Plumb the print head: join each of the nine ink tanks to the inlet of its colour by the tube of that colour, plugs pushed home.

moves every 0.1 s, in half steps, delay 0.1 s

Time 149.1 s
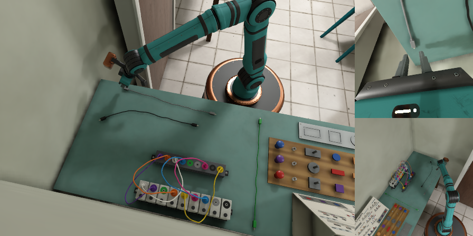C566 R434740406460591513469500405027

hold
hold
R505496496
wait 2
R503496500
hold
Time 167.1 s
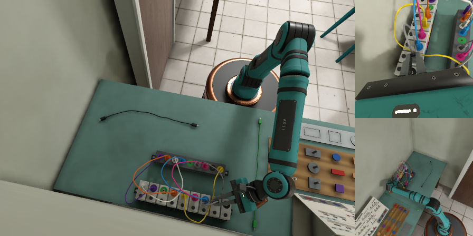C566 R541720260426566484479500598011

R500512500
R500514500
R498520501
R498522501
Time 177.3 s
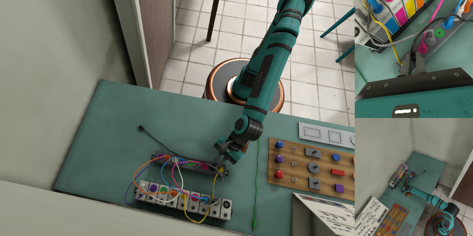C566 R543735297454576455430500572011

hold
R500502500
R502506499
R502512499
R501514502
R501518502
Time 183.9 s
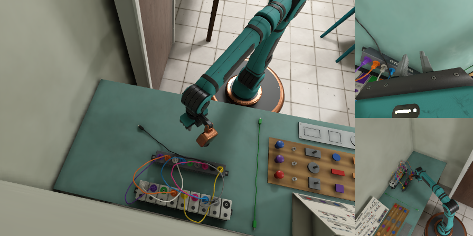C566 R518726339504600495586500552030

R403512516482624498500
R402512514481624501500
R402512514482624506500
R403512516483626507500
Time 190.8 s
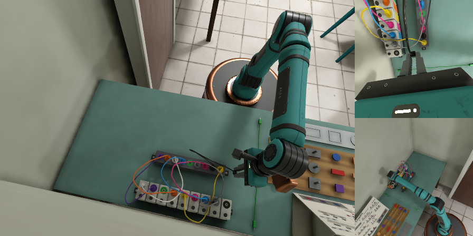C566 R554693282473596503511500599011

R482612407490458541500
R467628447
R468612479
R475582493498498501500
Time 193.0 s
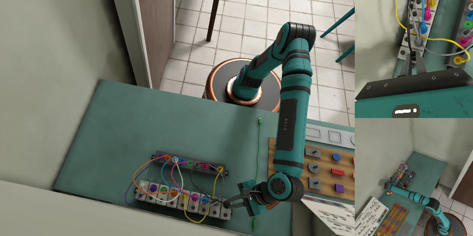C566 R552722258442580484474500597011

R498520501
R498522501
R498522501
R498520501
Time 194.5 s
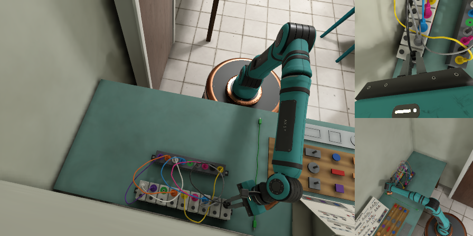C566 R552724258442580484474500597011

hold
R500496503500500500500
R500494503
R502488503
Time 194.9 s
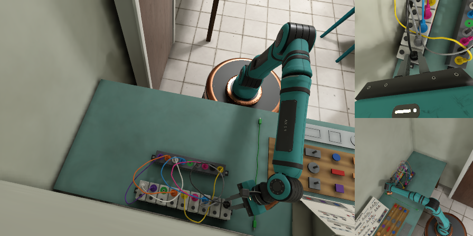C566 R552724258441579484474500597020

R505476504
R512448506
R517418507
R524390510
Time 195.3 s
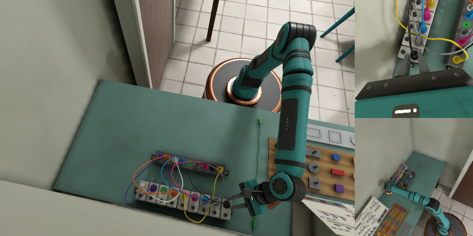C566 R553719258441580485474500597020

R528378512500502497500
R533382515502510486500
R537398520505524469500
R540428525507542448500
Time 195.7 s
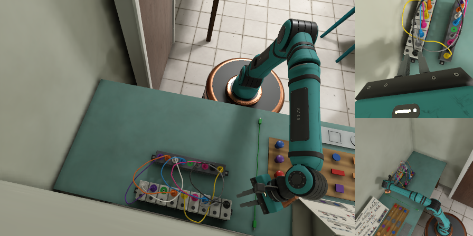C566 R558700260444582486477500597020

R543460528506558429507
R545492529500572418500
R548514525492582414500
R549532514483592421500
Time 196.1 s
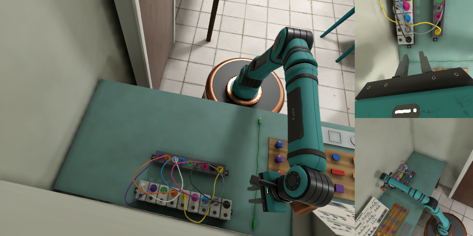C566 R565694264478597500510502599027

R550546504478598432500
R549556492474602447500
R547562486472604458500
R544566483468604466500
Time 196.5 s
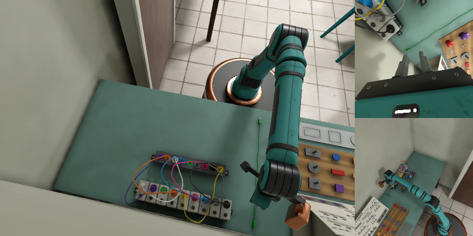C566 R573702263512599489561501579027

R543568481464604474500
R544572478462604481500
R541576471461602486500
R535586453460594492500
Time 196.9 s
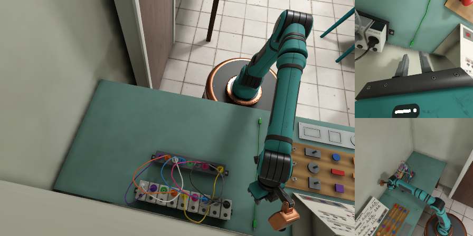C566 R581713260511592463595500530027

R526594437463582497500
R515590428473560500500
R505578432483538500500
R499548454491520501500
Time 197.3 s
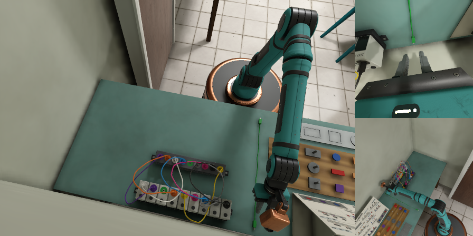C566 R585728249493584446599500486027

hold
hold
hold
hold
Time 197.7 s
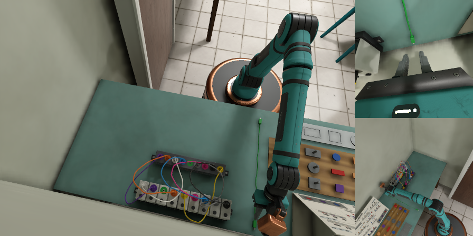C566 R584733245489582444598500481027

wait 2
R499512496488500501500
R497530490478502504500
R495564479461504508500
R493586473451506511500
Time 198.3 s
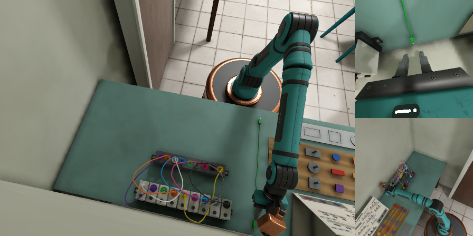C566 R584735244488579440598500480027

R496584478457504509500
R499562488472502505500
R500532497
R501512502496500501472
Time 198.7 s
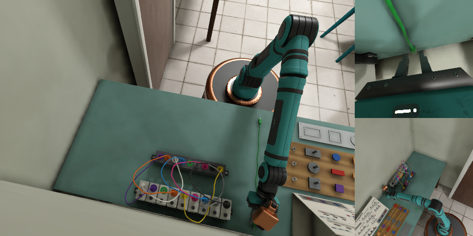C566 R583747240483564425598500478027

hold
hold
hold
hold
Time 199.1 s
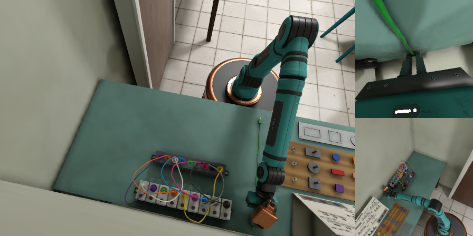C566 R583750240482562423598500478011

hold
R500486503
R500470503
R500434503
R500402503
R501374509
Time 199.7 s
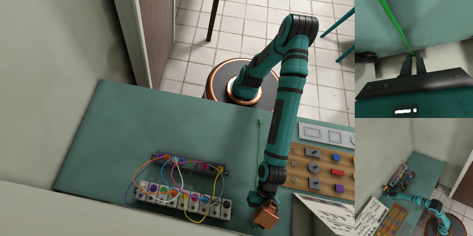C566 R583745240482562423598500478011

R504360519
R508356539502502499500
R510352559503504498500
R514348574504506499500
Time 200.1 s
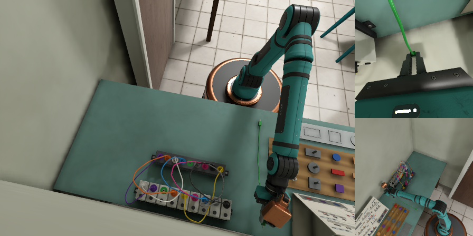C566 R584722243482562424597500477011

R515344583504506499500
R516342584504504499500
R516342587506504498500
R515346586506504498500
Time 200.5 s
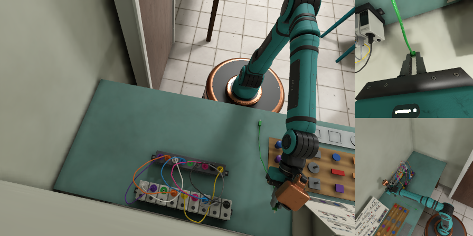C566 R587697256481564426597500475011

R515352586506506498500
R514366591506508498500
R515378600506510498500
R514384616506514498500
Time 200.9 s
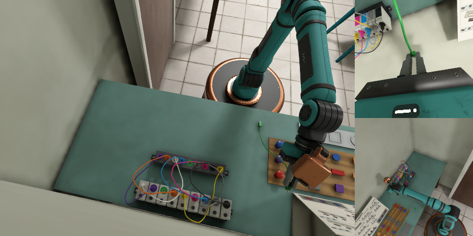C566 R589673270479567429596500471011

R515386627506516498500
R517384636506518498500
R516386639508518497500
R514384640508520497500
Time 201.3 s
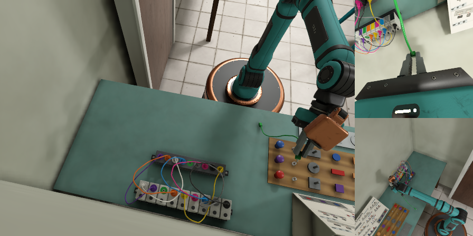C566 R593655291473569433593499463011

R514386640508520497500
R514388635508518497500
R506396629508518497500
R479416608506516498500
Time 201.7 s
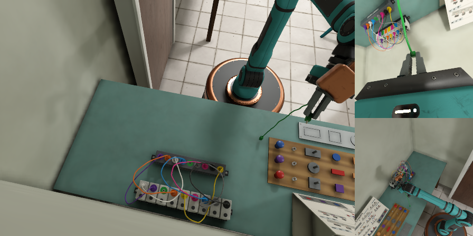C566 R595636314468572439588499453011

R446440586504518499500
R401466564500518500500
R366482550498518501500
R341494543498518501500
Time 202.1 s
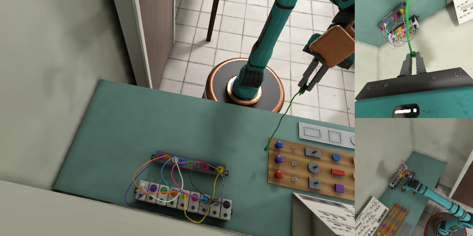C566 R588627327464574443584499446011

R329498539500520503500
R325500537498522504500
R322500537498522504500
R322500537498520504500
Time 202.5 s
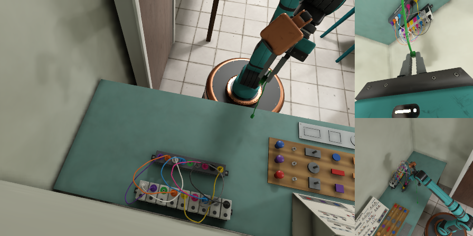C566 R558626334457573447577499436011

R323498539498520504500
R322500537499520506500
R322500537499522506500
R320500538499522506500
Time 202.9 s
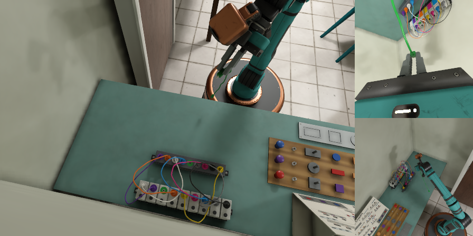C566 R529626341450572451569499428011

R320500538498520504500
R320500538498520504500
R322500537498520504500
R322502537498522504500
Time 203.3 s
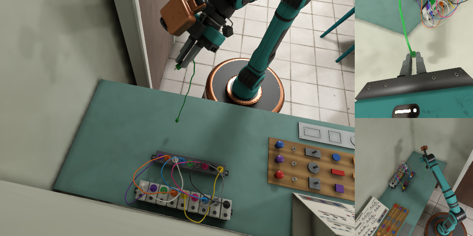C566 R500626347444571457561499421011

R322500537499520506500
R322500537499520506500
R322500537499520506500
R322502537498520504500
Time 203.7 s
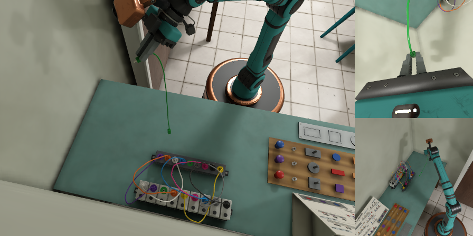C566 R471627353439570463552500414011

R322502537498520504500
R322500537498520504500
R326504536499522506500
R341522533501522504500
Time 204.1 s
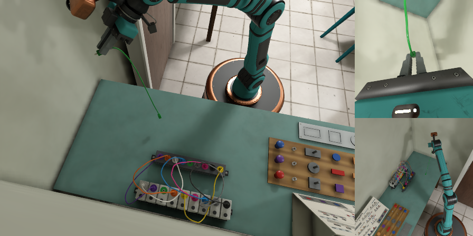C566 R441627360434568469542499409011

R368544526501524502500
R427572511503536493500
R486592495504550485500
R552598477504572475500
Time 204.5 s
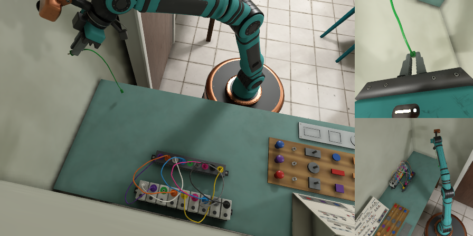C566 R421635364431570480526499404011

R596594465503588466500
R621586460498600460500
R633582456493606456500
R638578455486608453500
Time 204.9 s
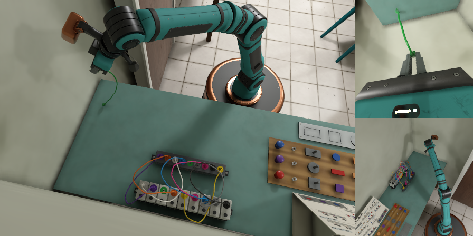C566 R435651359443582511478497403011

R642576454480610455500
R644576453474610460500
R644576453467610465500
R643576452462604471500
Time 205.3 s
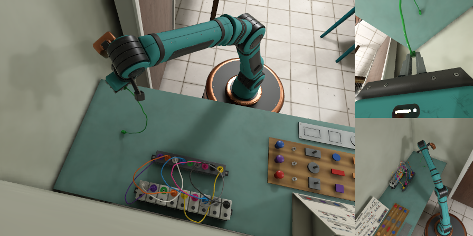C566 R457664351476594524424498435011

R643578452455598476500
R642582447449584480500
R642586440442570485500
R641590436439554490500
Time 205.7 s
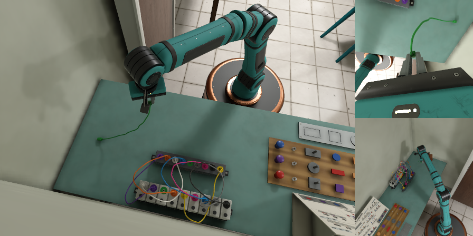C566 R480678342497600506401498484011

R640594431435544495500
R639602430433538499500
R634608426434534503500
R614622418440530506500
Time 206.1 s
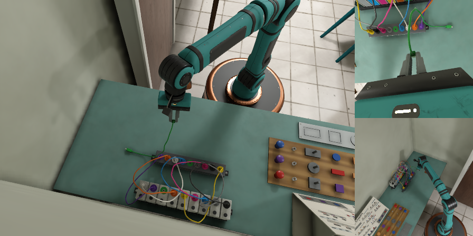C566 R502694330496596471401499510011

R587636408451524508500
R560652398463520507500
R542654394469516505500
R528632409478510504500
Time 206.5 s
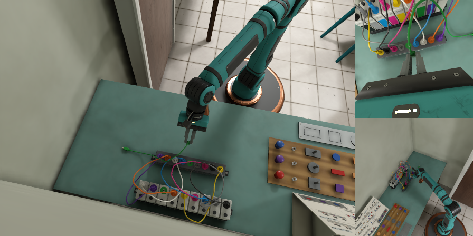C566 R515717315486584448403500524011

R515598432485506503500
R506558461
R504530482
hold
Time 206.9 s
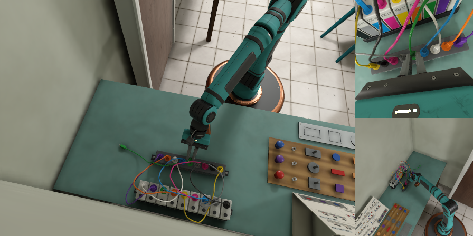C566 R517733304483580442404500528011

hold
hold
hold
hold
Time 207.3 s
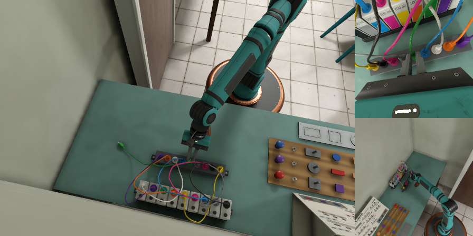C566 R517734303483579441404500528011

hold
R502498499
hold
hold
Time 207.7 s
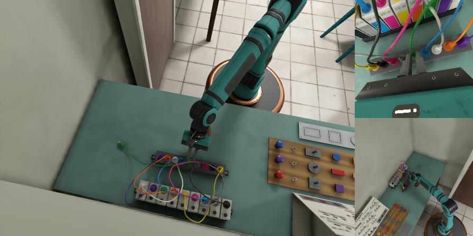C566 R517734303483579441404500528011

hold
hold
hold
hold
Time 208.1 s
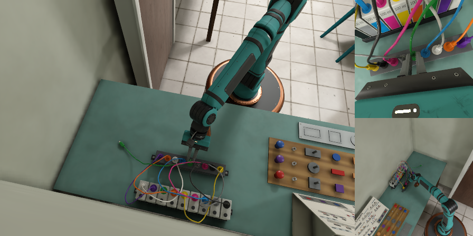C566 R517734303483579441404500528011

hold
hold
hold
hold
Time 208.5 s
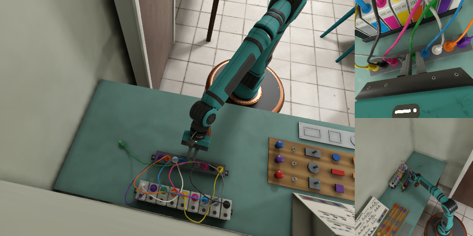C566 R517734303483579441404500528011

R503502500
R503508500
R503512500
R503516500
R501516502
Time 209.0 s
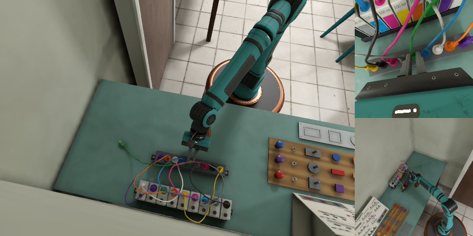C566 R518736303483579441404500528011

R501520502
R501520502
R501522502
hold
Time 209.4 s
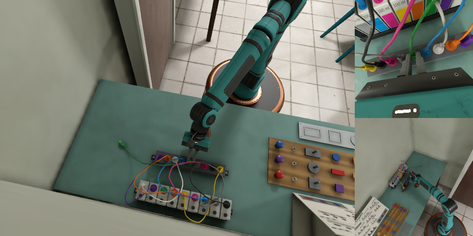C566 R518738303483578440404500528011

hold
hold
R501510502
R501502502
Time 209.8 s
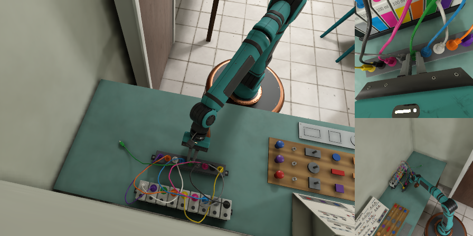C566 R518738303483578440404500528011

R501494502
R501492502
hold
hold
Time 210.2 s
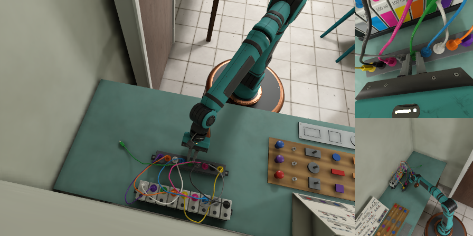C566 R518738302483579442404500528011

hold
hold
R501492502498500501510
R501492502498500501509
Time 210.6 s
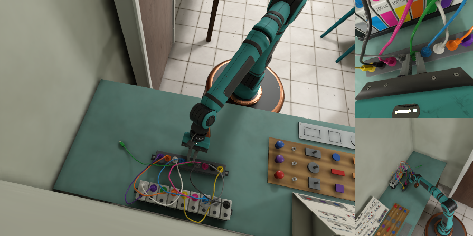C566 R518738302483580442404500528011

hold
hold
R501498504
R505490514
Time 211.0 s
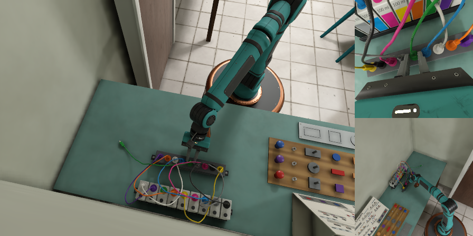C566 R518737303483579441404500528020

R507478530
R501460556506498498500
R484448578515494497500
R443454578528488495500
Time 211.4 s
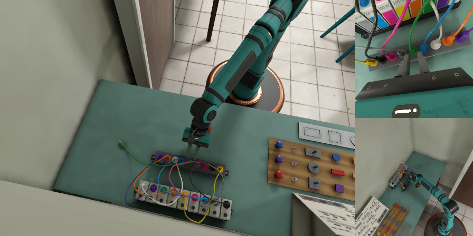C566 R518734308484580442404500527020

R401472564540480491505
R363494542552476490500
R343508529559472490504
R335512525563472494500
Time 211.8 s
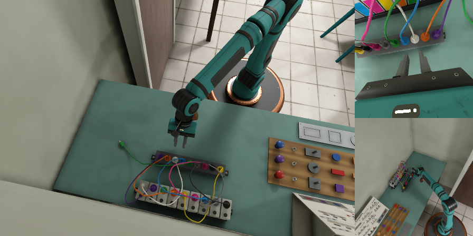C566 R506729318492590457402500518025

R332514523564470496505
R332514523563472499500
R330514521564472500504
R330516521563472506500
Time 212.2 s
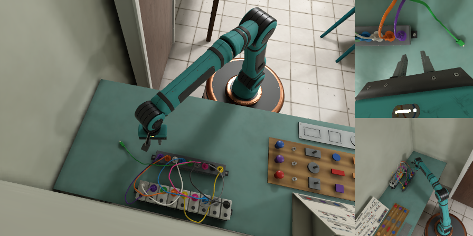C566 R475732322500600495400500499039

R335518520563472509500
R346526519559472510500
R367532517551476510500
R403536513539482509500
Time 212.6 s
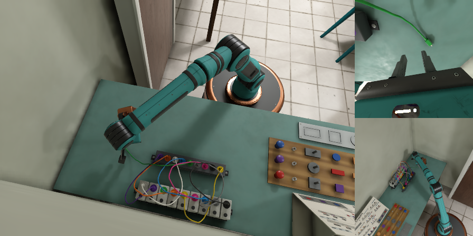C566 R448735326495596528401500483039

R440530509525490507500
R474518504
hold
hold
